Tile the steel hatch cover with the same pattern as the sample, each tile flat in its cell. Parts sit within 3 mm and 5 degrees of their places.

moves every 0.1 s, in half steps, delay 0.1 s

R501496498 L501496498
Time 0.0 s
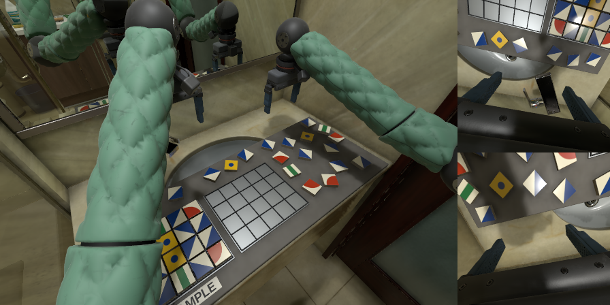C545 R542601405500600500416500445110e621581313 L467580350500600500416500445110e472571233

hold
L494498500502500501500e507500509
L483498504506502500500e522508510
L473498504509504499500e534514513
L463500503511504500500e546518513
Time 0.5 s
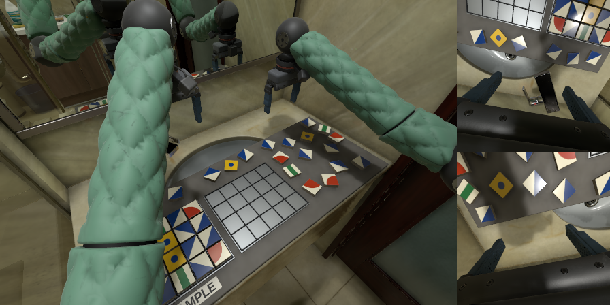C545 R542600405500600500416500445110e621581313 L464580351500600503416502446110e477573233

L449508498510504502500e557520513
L439516487509504504500e568522513
L431530474507504503500e577524510
L428544458505504504500e582524510
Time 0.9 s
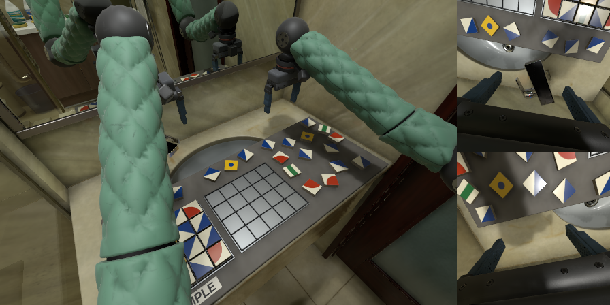C545 R542600405500600500416500445110e621580313 L452583350500600510414505449110e491579234

R501498498 L429558441500504504500e585522507
L435570424497504503500e584520504
L444576412494504504500e582516504
L457582406490502503500e577512501
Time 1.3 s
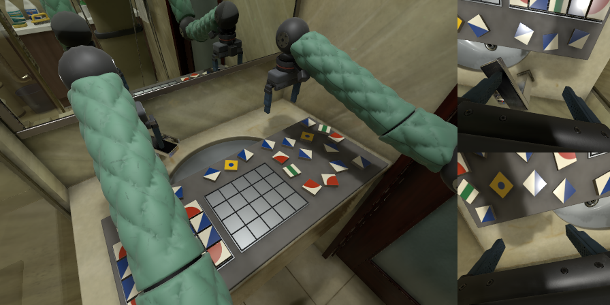C545 R542601405500600500416500445110e621580313 L439595339499599510413504452110e506583234

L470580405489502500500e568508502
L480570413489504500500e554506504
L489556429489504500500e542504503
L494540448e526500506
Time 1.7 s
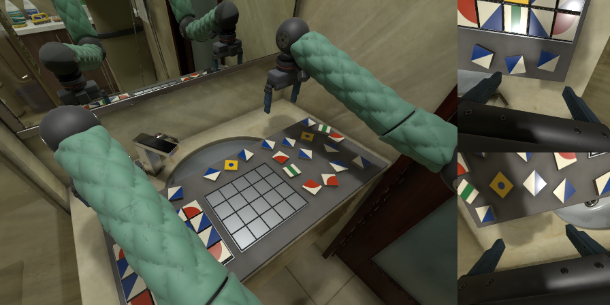C545 R542601405500600500416500445110e621581313 L431614317500600503411501454110e524586233

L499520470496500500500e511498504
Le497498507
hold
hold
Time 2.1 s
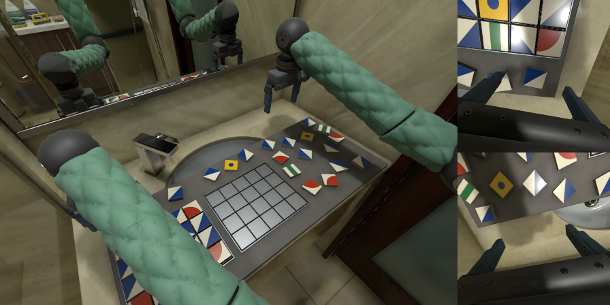C545 R542601405500600500416500445110e621580313 L431618312500600500411500455110e527586232

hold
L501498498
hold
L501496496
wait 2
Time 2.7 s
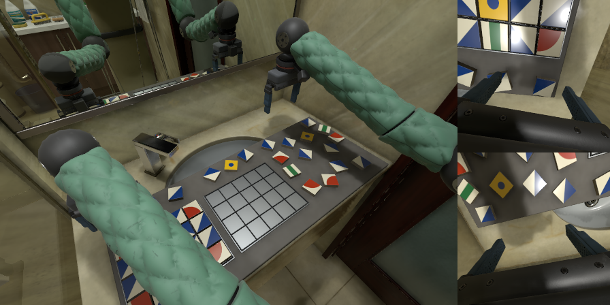C545 R542601405500600500416500445110e621581313 L431618312500600500411500454110e527586232

R494504483500488500460 L483496500500500500460
R484512464500474500460 L466494500500500500460
R473528442502458501460 L463496501500498500460
R466544427502446501460 L472500500500498500460
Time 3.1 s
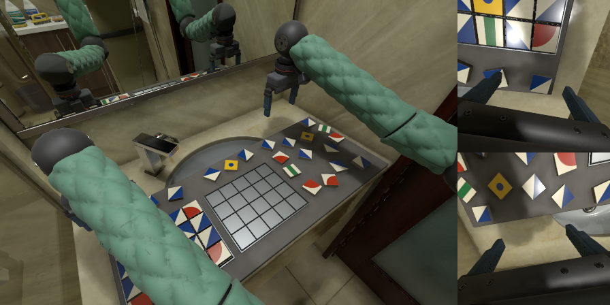C545 R540602402500600500422500438106e623581312 L428617312500600500411500454106e524586233

R467554423500444500469 L485498499500500500469
R470552428500448500500
R478542446500462500500 L500498500
R485528466499476502500
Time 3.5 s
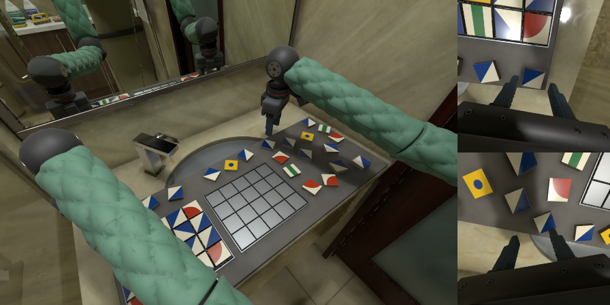C545 R533613386500600501453501412054e630583309 L424617312500600500411500454054e520585234

R493514485499488502500
hold
hold
hold
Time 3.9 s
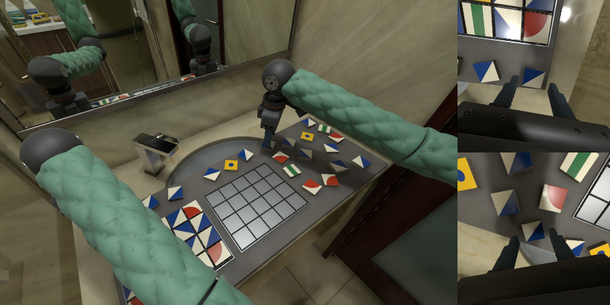C545 R531618382500600500463500407054e632583308 L423618313500600500411500454054e520585234

hold
R501496498
R501494498
hold
R503494499
hold
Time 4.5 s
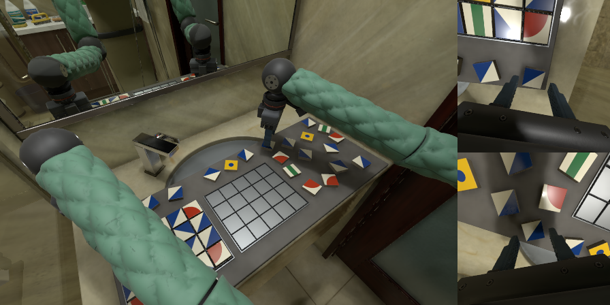C545 R531617382500600500463500407054e632583308 L423618312500600500411500454054e520585234

hold
R501520498
R499540497
R499536497
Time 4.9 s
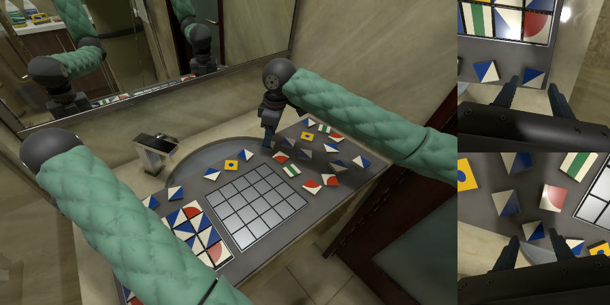C545 R531619382500600500463500407054e632583308 L423618313500600500411500454054e520585234

R501516498
R501506498500500500500
hold
hold
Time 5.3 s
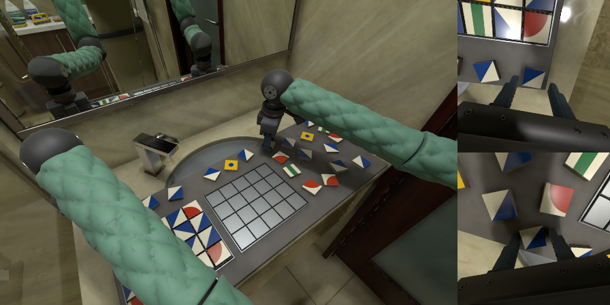C545 R531624382500600500463500407054e632583307 L423618313500600500411500454054e520585234

R501496498500500500481
hold
hold
hold
R501494498
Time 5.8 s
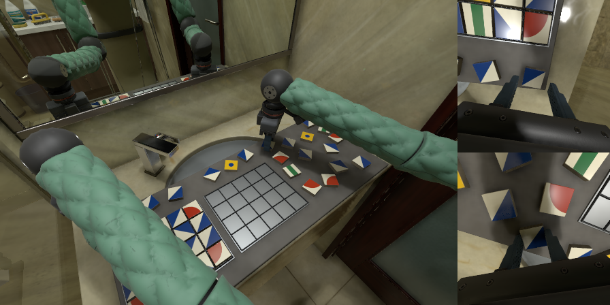C545 R531624382500600500463500407039e632583307 L423618313500600500411500454054e520585234

R501478498
R499464497
R494464483500504500500
R485472462500510500500
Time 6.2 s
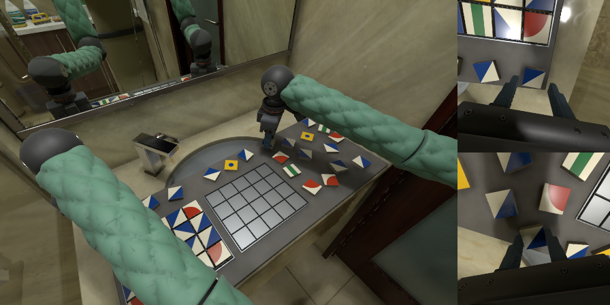C545 R530620381500600500462500407039e632583307 L423618313500600500411500454054e520585234

R473480436500516500500
R466486416500520500500
R457488404500522500500
R455492399500524500500
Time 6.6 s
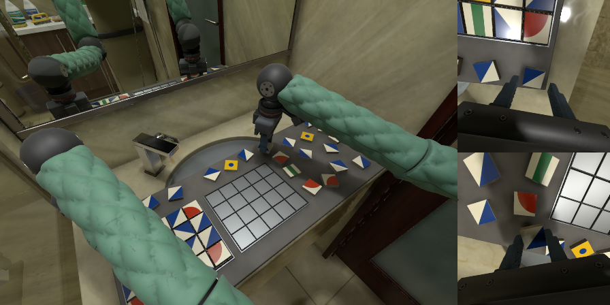C545 R525616369500600500453500412039e628586299 L423618313500600500411500454054e520585234

R455494399500524500500
R456498397500524500500
R456498397500524500500
R458498398500524500500
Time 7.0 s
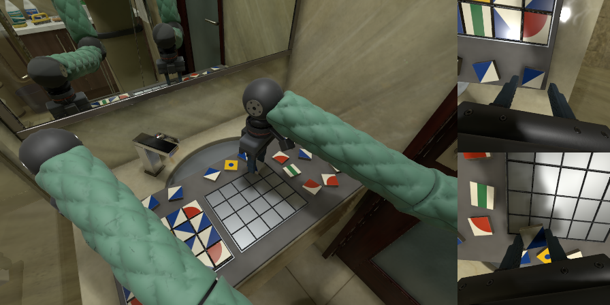C545 R514616344500600500436500423039e619589278 L423618312500600500411500454054e520585234

R458498398500524500500
R459500405500524500500
R460504408498522499500e475496458
R467504419500520500500e487498478
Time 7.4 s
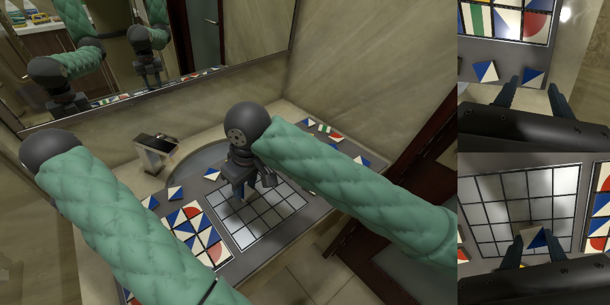C545 R506616325500600501424500435039e613589265 L423618312500600500411500454054e520585234

R477504442499514502500e494500493
R486502463499510502500e493498497
R496500483
hold
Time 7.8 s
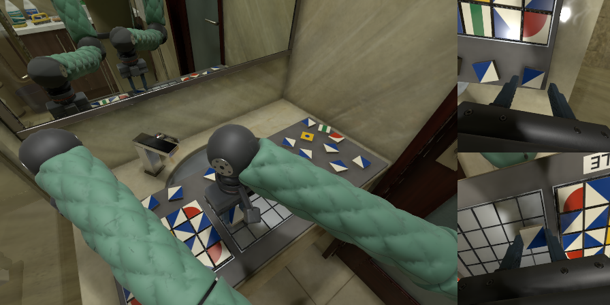C545 R500617311500600500417500444039e613589260 L423618312500600500411500454054e520585234

hold
R502496501
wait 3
R504498501
hold
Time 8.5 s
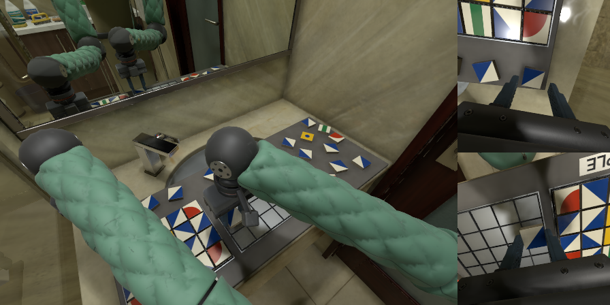C545 R500617311500600500417500444039e613589260 L423618312500600500411500454054e520585234

hold
hold
R503514499
R503530497
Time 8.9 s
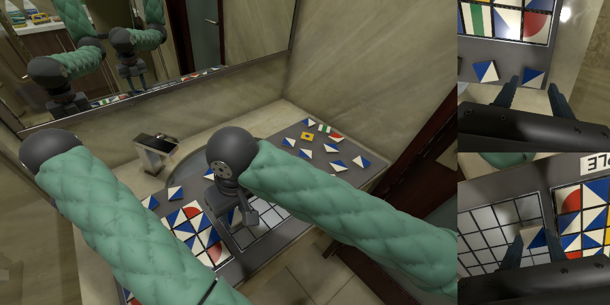C545 R500618311500600500417500444039e613589260 L423618312500600500411500454054e520585234

R503528497
R503514499
R503504499
R503500499500500500515
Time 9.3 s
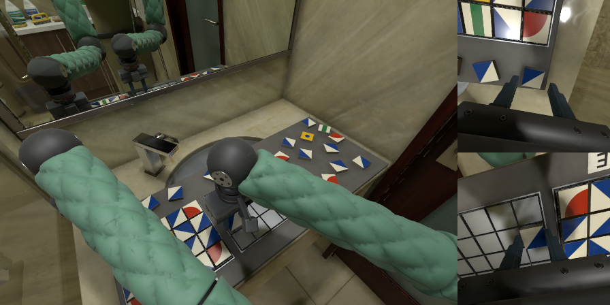C545 R500623311500600500417500444039e614589260 L423618312500600500411500454054e520585234

hold
hold
hold
R503494499
R503478499
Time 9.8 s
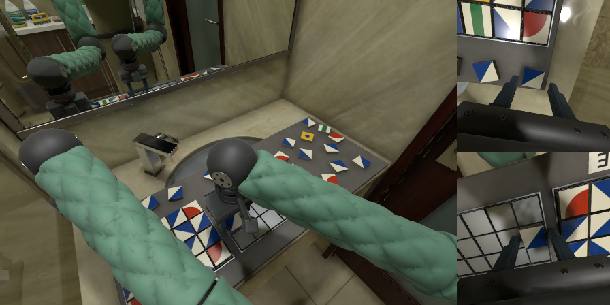C545 R500623311500600500417500444054e614589260 L423618312500600500411500454054e520585234

R504464501
R518462515
R537472531500502500500
R561482553500504500500
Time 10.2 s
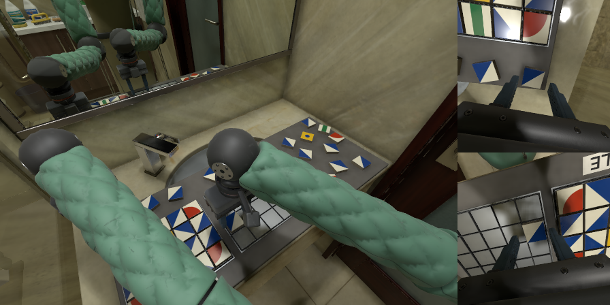C545 R501618312500600500417500444054e614589261 L423618312500600500411500454054e520585234

R579490569500506500500
R590496577500508500500
R593498581500508500500
R596500584500508500500
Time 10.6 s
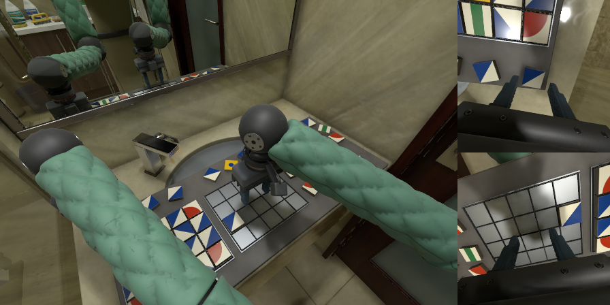C545 R519615329500600500414500449054e626590267 L423618313500600500411500454054e520585234

R596500584500508500500
R585504575500506500500
R576506565501506498500
R558506550501506498500
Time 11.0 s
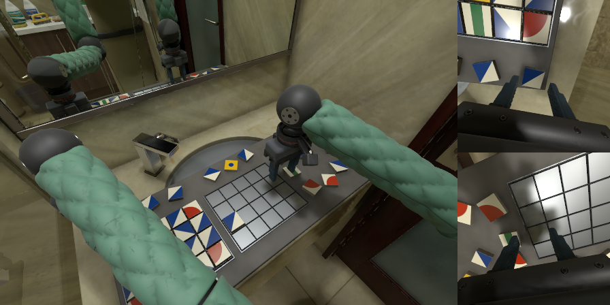C545 R536616344499600500412499453054e635590271 L423618312500600500411500454054e520585234

R536504529
R517500513
R506498502
Re500500511
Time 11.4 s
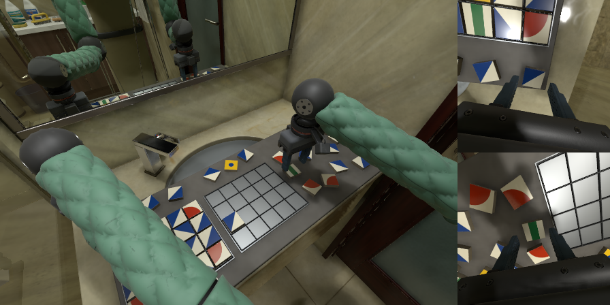C545 R545617352500600500411500455054e640590274 L423618313500600500411500454054e520585234

hold
hold
hold
hold
R501498498
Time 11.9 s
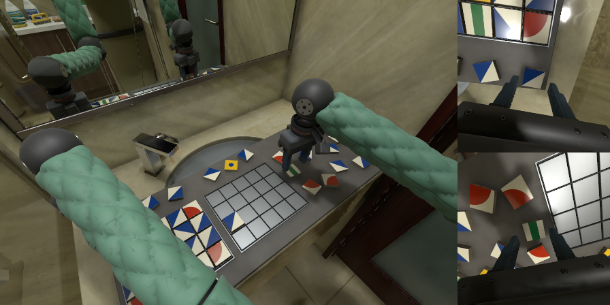C545 R545618352500600500411500455054e641590275 L423618313500600500411500454054e520585234

R499498497
hold
hold
hold
R503518497
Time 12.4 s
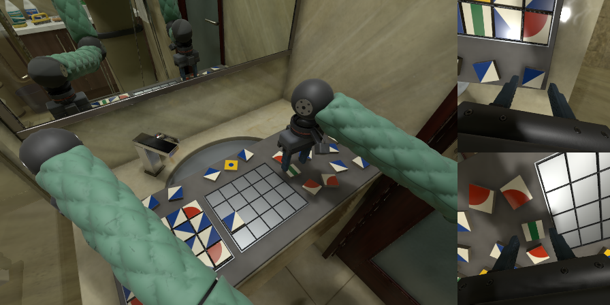C545 R545618352500600500411500455054e640590275 L423618312500600500411500454054e520585234

R503536497
R501530498
R501516498
R501506498
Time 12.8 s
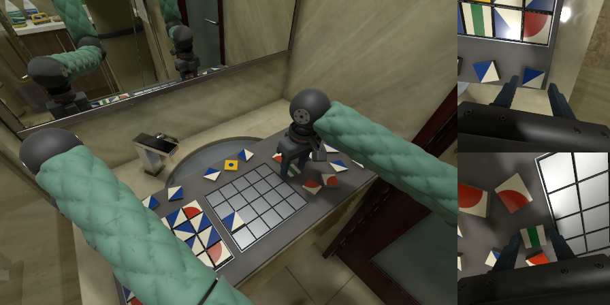C545 R545624352500600500411500455054e641590274 L423618312500600500411500454054e520585234

hold
hold
R503496499500500500481
hold
hold
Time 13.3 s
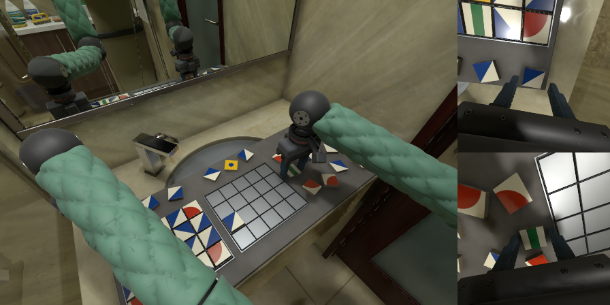C545 R545624352500600500411500455052e641590273 L423618312500600500411500454054e520585234

hold
R500494500
R500480500
R499464497
